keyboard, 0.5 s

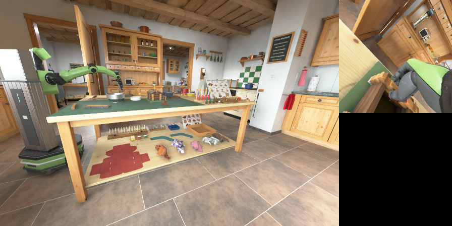R -703 146 1704, 29 95 7, -39 5 92, 21, tips 15 27 125, 23 63 126, 7 63 125, -10 43 56. Base. Camera 988, 1 27 96, 100 -2 0

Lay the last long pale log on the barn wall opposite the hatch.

> z11 thumb 0 -2 -1 index 1 6 0 middle 0 5 0 ring 0 -3 10
